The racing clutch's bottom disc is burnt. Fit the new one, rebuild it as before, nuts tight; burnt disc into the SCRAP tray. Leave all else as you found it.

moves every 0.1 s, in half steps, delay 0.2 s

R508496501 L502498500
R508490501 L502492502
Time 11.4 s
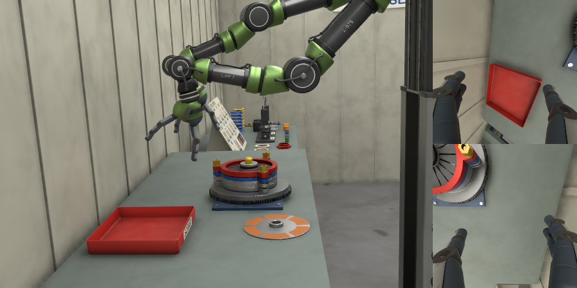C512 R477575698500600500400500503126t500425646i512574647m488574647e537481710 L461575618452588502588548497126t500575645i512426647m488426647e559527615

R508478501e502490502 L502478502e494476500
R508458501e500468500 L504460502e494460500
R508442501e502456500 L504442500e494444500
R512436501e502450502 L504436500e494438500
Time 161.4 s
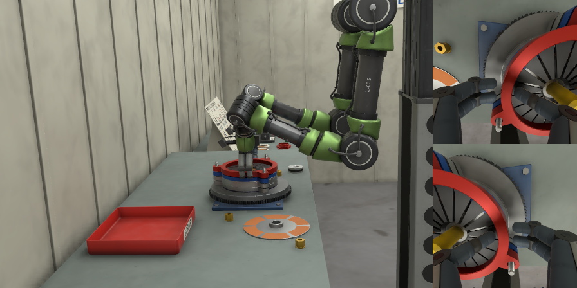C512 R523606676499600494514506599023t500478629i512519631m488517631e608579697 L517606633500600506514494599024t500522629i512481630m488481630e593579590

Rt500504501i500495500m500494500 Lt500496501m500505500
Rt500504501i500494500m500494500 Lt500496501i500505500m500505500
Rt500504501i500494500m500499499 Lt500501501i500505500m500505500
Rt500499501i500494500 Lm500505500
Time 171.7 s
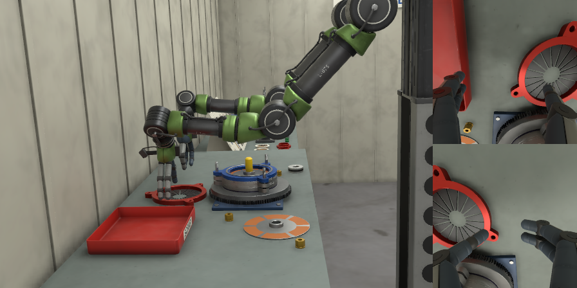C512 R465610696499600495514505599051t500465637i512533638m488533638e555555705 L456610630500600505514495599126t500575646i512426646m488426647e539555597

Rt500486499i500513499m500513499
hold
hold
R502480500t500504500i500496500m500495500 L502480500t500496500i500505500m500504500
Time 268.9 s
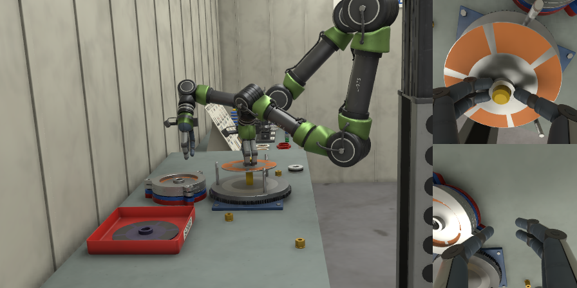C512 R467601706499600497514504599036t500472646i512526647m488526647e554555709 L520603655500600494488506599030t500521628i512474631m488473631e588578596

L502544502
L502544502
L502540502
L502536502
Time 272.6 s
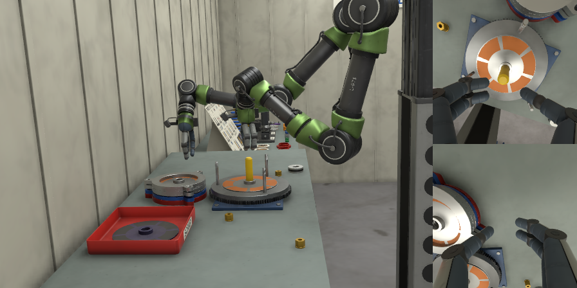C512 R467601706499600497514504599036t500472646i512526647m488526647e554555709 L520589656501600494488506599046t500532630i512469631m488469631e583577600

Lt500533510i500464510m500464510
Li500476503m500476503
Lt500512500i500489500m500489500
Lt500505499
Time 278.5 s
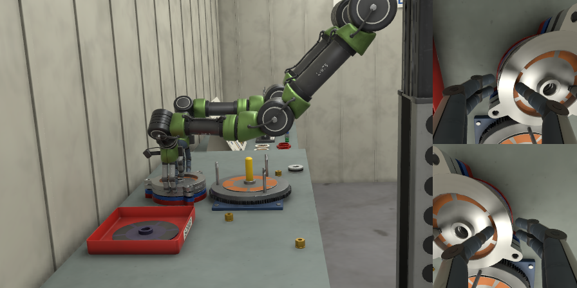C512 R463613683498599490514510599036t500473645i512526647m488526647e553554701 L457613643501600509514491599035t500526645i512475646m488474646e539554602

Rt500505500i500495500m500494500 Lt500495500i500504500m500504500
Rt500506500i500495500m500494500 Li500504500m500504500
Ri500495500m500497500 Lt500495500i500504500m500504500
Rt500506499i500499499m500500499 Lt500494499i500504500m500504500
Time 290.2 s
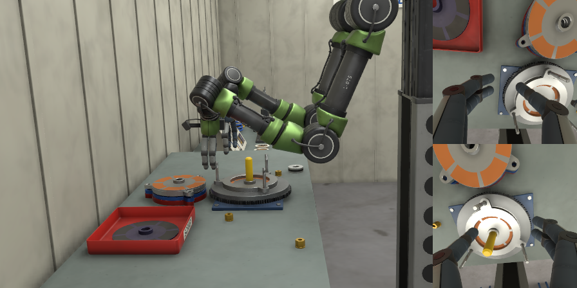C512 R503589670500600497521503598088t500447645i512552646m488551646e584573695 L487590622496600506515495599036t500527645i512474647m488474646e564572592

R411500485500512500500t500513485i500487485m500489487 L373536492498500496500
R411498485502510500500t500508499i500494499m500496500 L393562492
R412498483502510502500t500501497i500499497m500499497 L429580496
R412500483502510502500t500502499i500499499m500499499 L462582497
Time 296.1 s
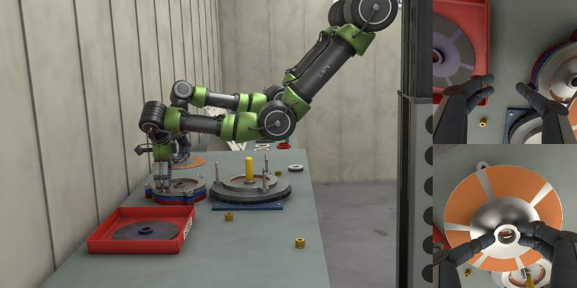C512 R461599663502600505539495592030t500478626i512525632m488525631e553553688 L454605620500600504514496599036t500527645i512474647m488474646e538555593

R635480479
R643490479
R645496479t500518491i500480488m500479489
R645496481
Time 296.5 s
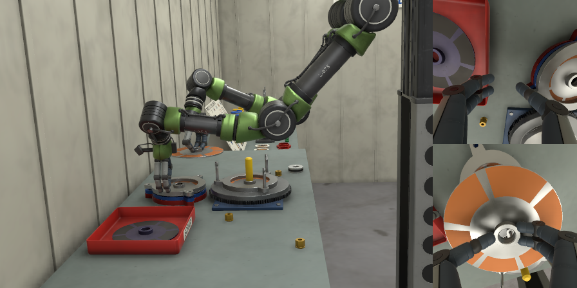C512 R479589660502600505539495592030t500478626i512525632m488525631e563562688 L454605620500600504514496599036t500527645i512474647m488474646e538555593

R643496481
R639496481
R631498482
R609504483
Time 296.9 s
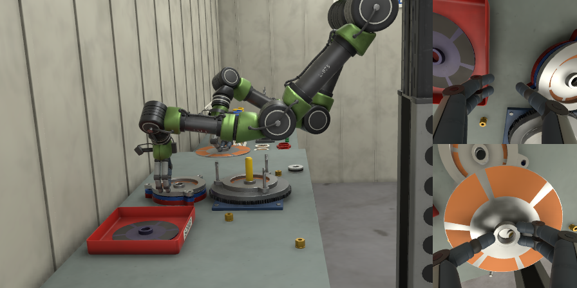C512 R502589657501600505539495592030t500478627i512524632m488525631e581572688 L454605620500600504514496599036t500527645i512474647m488474646e538555593

R581514488
R552516492
R528512496
Rt500517492
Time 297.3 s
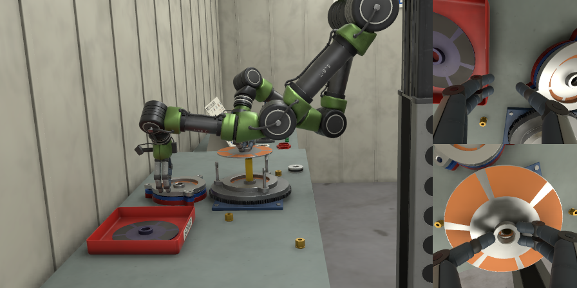C512 R518591654502600505539495592030t500478627i512524632m488525631e595576690 L454605620500600504514496599036t500527645i512474647m488474646e538555593

hold
hold
hold
R504500502
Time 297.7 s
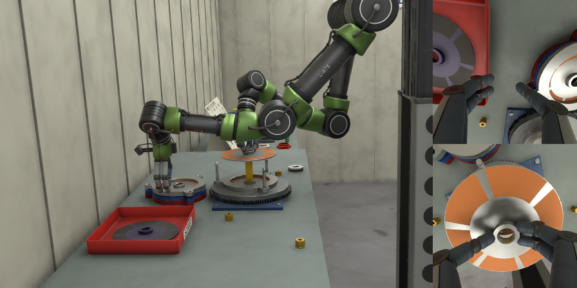C512 R520592654502600505539495592030t500477627i512524631m488525631e598577691 L454605620500600504514496599036t500527645i512474647m488474646e538555593

R502506502
R502512502502500500500
R502514500
R502516500
R504516500500500502500
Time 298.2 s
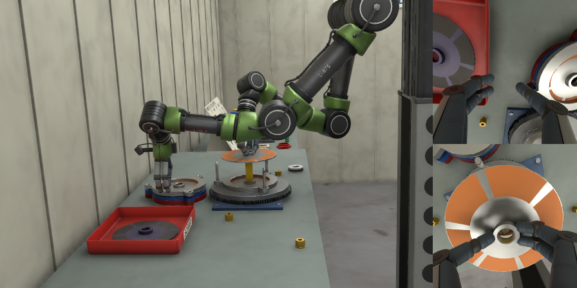C512 R520594654502600505539495592030t500477627i512524631m488525631e599577691 L454605620500600504514496599036t500527645i512474647m488474646e538555593

R504516502
R504516502
R502522500i500480487m500480488
R502530500
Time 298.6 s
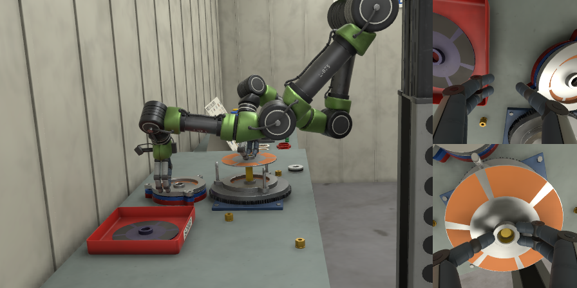C512 R520597654502600505539494592030t500477627i512524631m488525631e600578692 L454605620500600504514496599036t500527645i512474647m488474646e538555593

R504536500
R504540500
R504542500
R504544500
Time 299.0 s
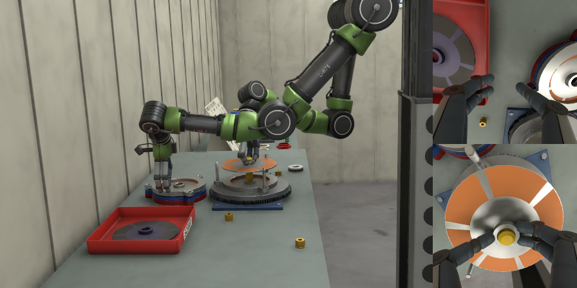C512 R520602654502600505539494592030t500477627i512524631m488525631e602578692 L454605620500600504514496599036t500527645i512474647m488474646e538555593

R504540500
R504536500
R504530500
R504524500
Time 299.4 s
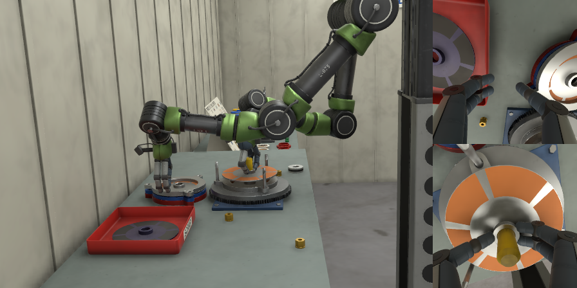C512 R520609654502600505539494592030t500477628i512524631m488524631e605578693 L454605620500600504514496599036t500527645i512474647m488474646e538555593

R504514500
hold
Rt500517493i500479486
hold
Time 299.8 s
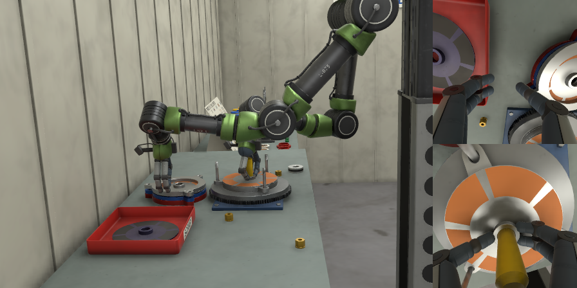C512 R520614654501600505539495592030t500477627i512524631m488525631e606579694 L454605620500600504514496599036t500527645i512474647m488474646e538555593

hold
R504506500t500509497i500489494m500489495
Rt500500499i500499500m500499500
Rt500498500i500501500m500501500
Rt500497500i500503500m500503500
Rt500496501i500504500m500504500
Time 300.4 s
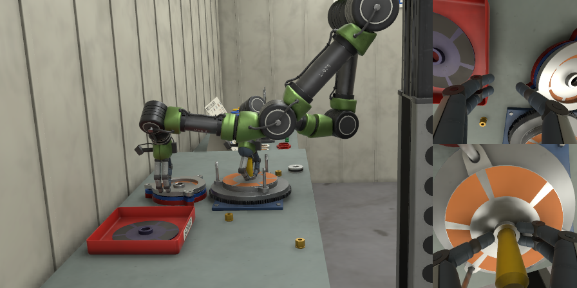C512 R520614654501600505539495592031t500477627i512525631m488525631e606579694 L454605620500600504514496599036t500527645i512474647m488474646e538555593

Rt500493502i500507500m500506500
Rt500491503
Rt500490504i500506500m500505500
Rt500489504i500502500m500501500
R502506502t500489505i500499500
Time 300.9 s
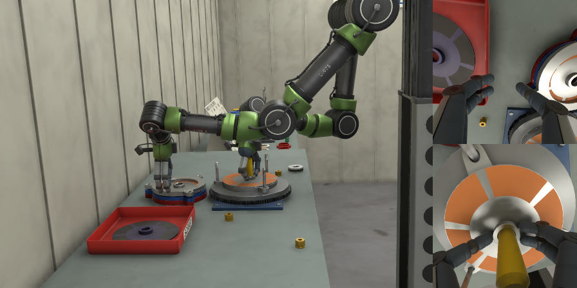C512 R520614654501600505539495592040t500474626i512531631m488531631e606579694 L454605620500600504514496599036t500527645i512474647m488474646e538555593

R502496502t500489505m500499500
R502480500t500490504m500499500
R502456500
R502428500502500498500
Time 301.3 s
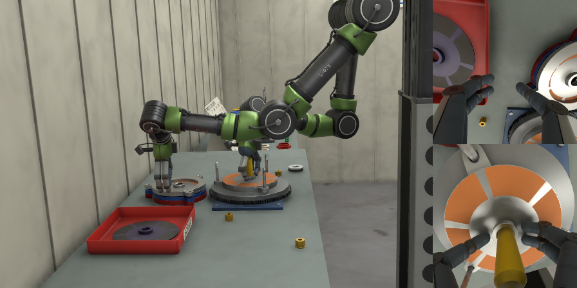C512 R520613654501600504539496592046t500469629i512532631m488532631e606579694 L455605620500600504514496599036t500527645i512474647m488474646e538555593

R502408500t500505499
R504398502t500507499
R502402502t500506499
R502416502t500503499
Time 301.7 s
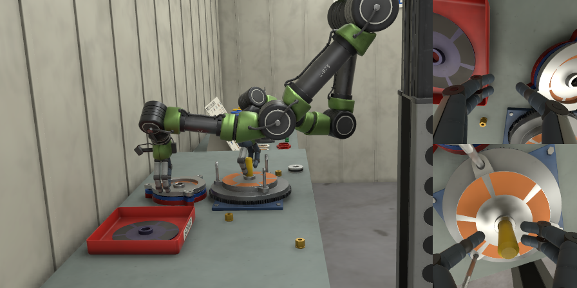C512 R520605654502600505539495592053t500461631i512531631m488531631e603578693 L454605620500600504514496599036t500527645i512474647m488474646e538555593

R502438502
R502464500
R502482500
hold
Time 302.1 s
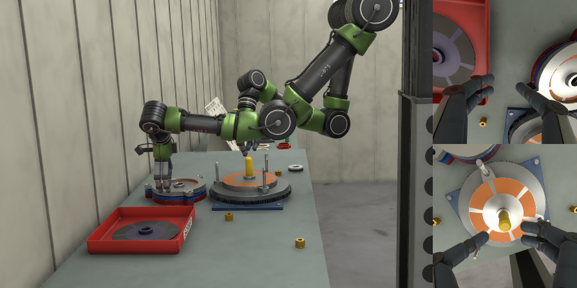C512 R520591654502600505539494592047t500467630i512531631m488531631e597577691 L454605620500600504514496599036t500527645i512474647m488474646e538555593

hold
hold
hold
Rt500498502i500501502m500501502
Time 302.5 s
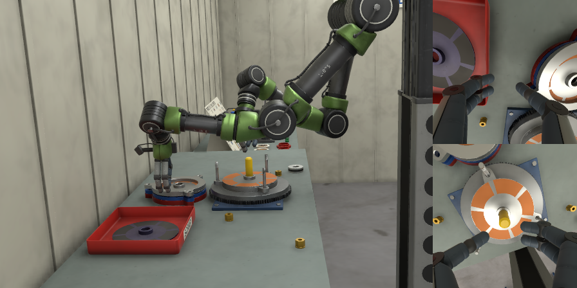C512 R520589654502600505539494592047t500468630i512531631m488531631e596577690 L454605620500600504514496599036t500527645i512474647m488474646e538555593

Rt500489510i500511510m500510510
Rt500473516i500526516m500526516
Rt500465513i500532513m500532513
Rt500471506i500527506m500527506
Ri500514501
Rt500492499i500510499m500510499
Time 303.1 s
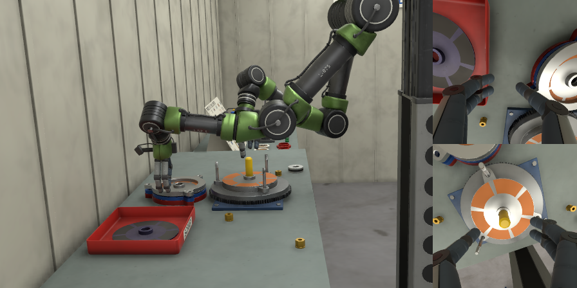C512 R520589654502600505539494592096t500443645i512556646m488555646e596577690 L454605620500600504514496599036t500527645i512474647m488474646e538555593

hold
hold
R485498511t500509500i500490500m500490500
R468498521498498500500t500513500i500487500m500487500
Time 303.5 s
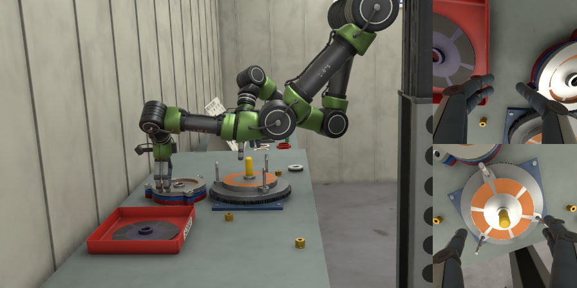C512 R520589654502600505539494592126t500425645i512573647m488573646e596577690 L454605620500600504514496599036t500527645i512474647m488474646e538555593

R452500528498496500500t500512500i500488500m500488500
R444500530496494502500t500511500i500489500m500489500
R442500531496492502500t500512500i500489500m500488500
R442498533496492502500t500511500i500489500m500488500
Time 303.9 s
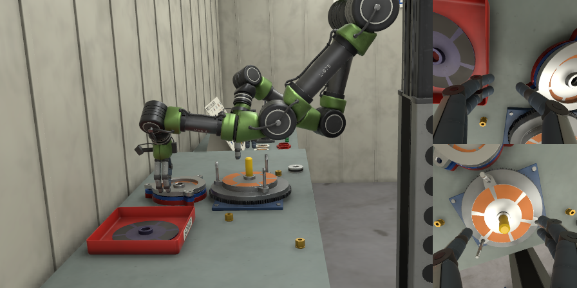C512 R516589656502600505538495592108t500436646i512562647m488562647e593576690 L454605620500600504514496599036t500527645i512474647m488474646e538555593

R444498532496494502500t500511500i500489500m500488500
R444498532496494502500t500511500i500489500m500488500
R442500533496494502500t500511500i500488500m500488500
R442500533496492502500t500511500i500488500m500488500
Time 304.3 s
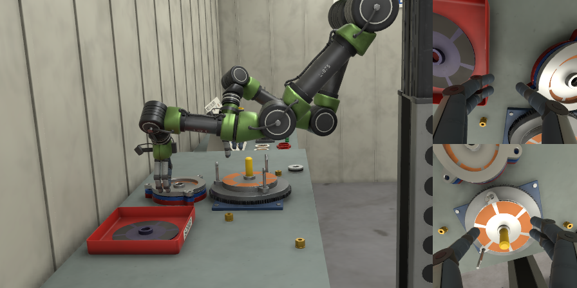C512 R506589661502600503535497594082t500449646i512549647m488548647e586574691 L454605620500600504514496599036t500527645i512474647m488474646e538555593

R442500531496492502500t500512500i500488500m500488500
R444500532496492502500t500512500i500488500m500489500
R444498532496494502500t500504499i500497499m500497499
R444498532496494502500t500516496i500487497m500488497
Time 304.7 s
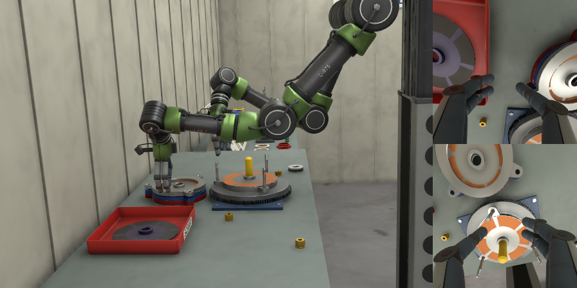C512 R497589666501600501531499595055t500463646i512535647m488534647e579571692 L454605620500600504514496599036t500527645i512474647m488474646e538555593

R444498530496494502500t500503500i500498500m500498500
R442498531496492502500t500514496i500489498m500489498
R442498533496492502500t500498501i500502501m500502501
R442500533496492502500t500497501m500502501 L502498500
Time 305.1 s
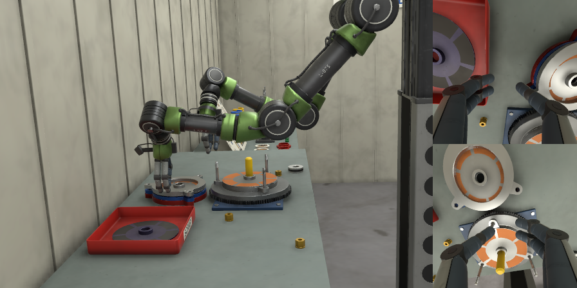C512 R487589671500600498528502596031t500476644i512525645m488524645e572568694 L454605620500600504514496599036t500527645i512474647m488474646e538555593

R444502532496494502500i500504501
R444504532496494502500
R446508530496492500500
R448516530496492500500
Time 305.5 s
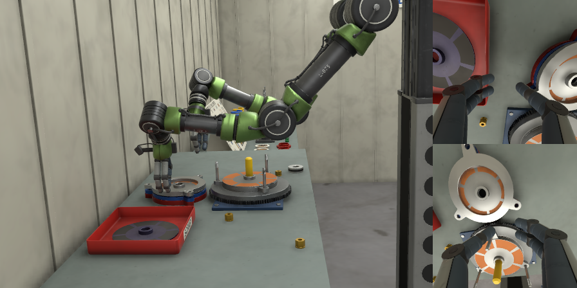C512 R479589675499600496524504597033t500475645i512525646m488525646e564563696 L454605620500600504514496599036t500527645i512474647m488474646e538555593

R452528528496492502500
R458538523496494502500 L502500504
R467548519496494502500 L506504526502502500500
R477556514496494502500 L510512551506502500500
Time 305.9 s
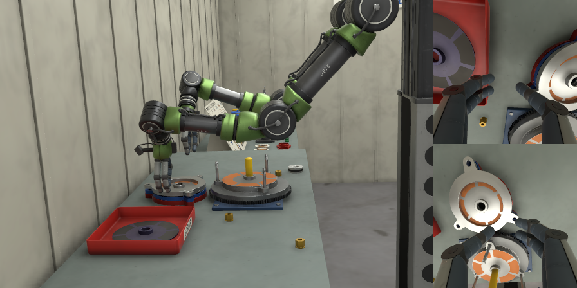C512 R469592681500600494519506598035t500474645i512526646m488525646e557558699 L454605620500600504514496599036t500527645i512474647m488474646e538555593

R487560509498494502500 L515520583508500499500
R494564506498494502500 L518526605508500497500
R500564502 L518526607
R502560502 L517520593504500500500
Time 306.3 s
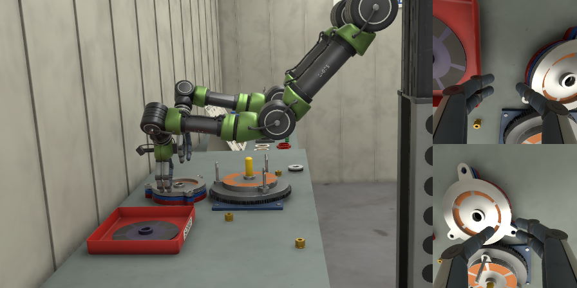C512 R464600683499600492516508598035t500474645i512526646m488525646e554555700 L455607626500600506514494599036t500527645i512474647m488474646e539555595

R502542500500500500500 L513514563
hold
hold
hold
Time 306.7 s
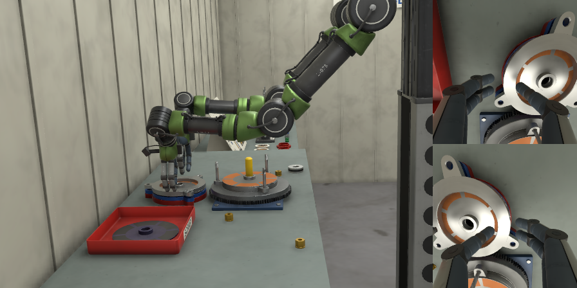C512 R464610684499600491514509599035t500474645i512526646m488525646e554555701 L457611642501600508514492599036t500527645i512474647m488474646e539555601

hold
hold
R502508498 L502508500
R500518498500498500500 L500516498500498500500
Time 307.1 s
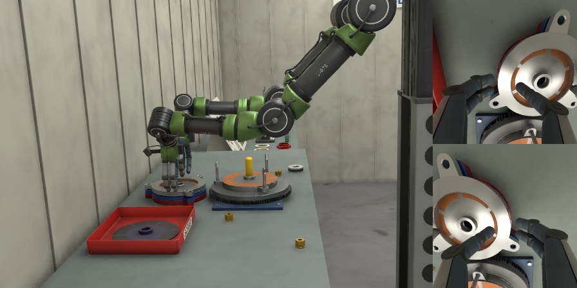C512 R463611683499600492514508599035t500474645i512526646m488525646e553555701 L458611643501600509514491599036t500527645i512474647m488474646e539555602

R500524498 L500522498
R500524498 L500524498
R500524498 L502524498
R502522498 L502520500
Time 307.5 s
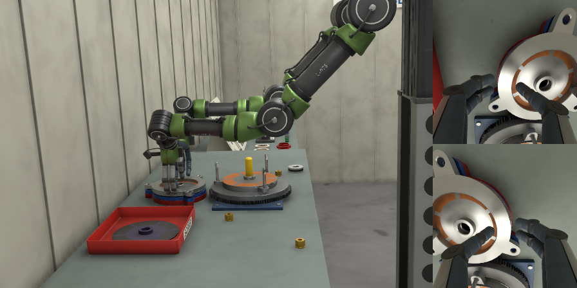C512 R463614683499600492514508599035t500474645i512526646m488525646e553554701 L457614643501600509513491599036t500527645i512474647m488474646e539555602

L502514500
hold
Rt500499501
R504506502500500500500t500498501
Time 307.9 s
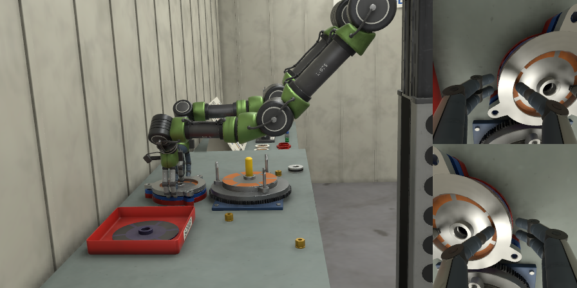C512 R463617683499600491513509599035t500474645i512526646m488525646e552553700 L457617643501600509513491599036t500527645i512474647m488474646e539554602

hold
hold
R504506500t500502501i500498500m500497500 Lt500498500i500503500m500503500
Rt500504500i500496500m500495500 Lt500496500i500505500m500504500
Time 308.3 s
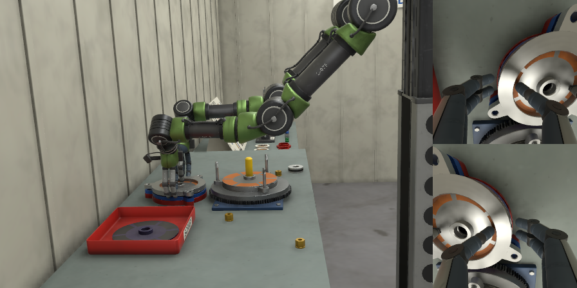C512 R463617683498600491513509599035t500474645i512526646m488525646e552553701 L457617643501600509513491599036t500527645i512474647m488474646e538554602

Li500505500m500504500
Rt500505500i500496500m500495500 Li500505500m500504500
Ri500496500m500495500 Lt500496500i500505500m500504500
Ri500496500 Lt500496500i500505500m500504500
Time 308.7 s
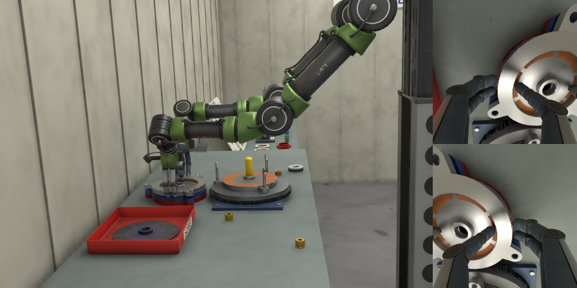C512 R463617683498600490513510599030t500475645i512523646m488521646e552553701 L457617643501600510513490599031t500525645i512478647m488478646e538554602

Rt500505500i500496500m500495500 Lt500496500i500505500m500504500
Rt500505500i500496501m500501500 Lt500495500i500505500m500504500
Rt500506500i500496501m500501500 L504506498i500500499m500504500
Rt500506500i500501500 Lt500495500i500499499m500499500
Rt500506500 Lt500495500
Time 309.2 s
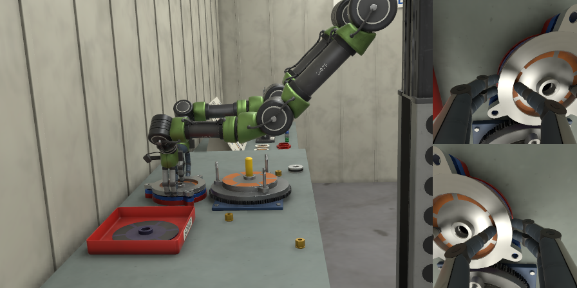C512 R463616683498600490513510599024t500477646i512518647m488518647e552553701 L457617643501600510513490599025t500524645i512483647m488482646e538554602

Rt500506499 Lt500495500
Rt500507497i500493498m500495498 Lt500495500
Rt500520491i500482494m500484494 Lt500494499
Rt500531483i500473489m500475489 Lt500494499i500499500
Rt500534480i500472486m500473487 Lt500498499
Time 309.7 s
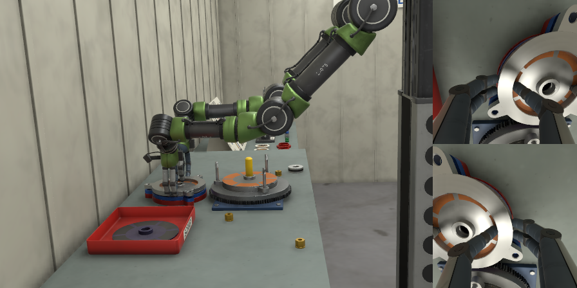C512 R463616683498600490513510599021t500481646i512519647m488519647e552553701 L457616643501600510513490599023t500521646i512482646m488481647e538554602

Ri500473487m500474488 Lt500487495i500509497m500510497
Lt500474487i500519492m500520492
Rt500532481 Lt500465480i500527488m500527488
Li500525489
Lm500525488
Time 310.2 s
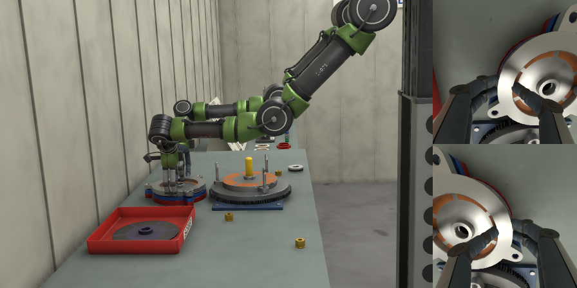C512 R463617683498600491513509599016t500483644i512516646m488516646e552553701 L457617643501600510513490599018t500519645i512484645m488483646e538554602

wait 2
R504498504 L502496496
R504488504 L504486496
R504478502506500500500 L502476498494500500500
R504466500512500499500 L502464500488500503500
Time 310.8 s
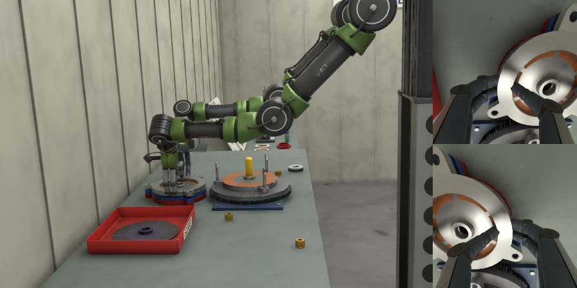C512 R463617683499600491513509599016t500483644i512516646m488516646e552554700 L457617643501600509514491599017t500518644i512485645m488484646e539554602

R504452498518500499500 L502452502482500503500
R504442496520500498500 L504442504480500504500
R504428496516500499500t500532482i500472486 L504428504484500503500
R502410498 L502414502t500469482i500526487m500526487
